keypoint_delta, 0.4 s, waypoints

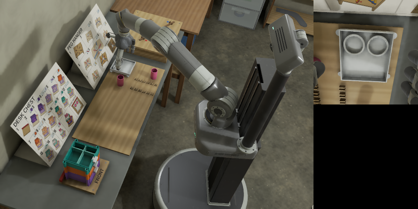R -53 1512 1582, 0 100 0, 29 0 96, 134, tips 0 -81 176, 30 77 178, 0 77 178, -30 76 178. Base. Camera 1608, 7 77 63, 100 -9 0

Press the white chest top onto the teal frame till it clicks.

R500514499506500521493500479t500516503i500487500m500487501r500487501 B500500500
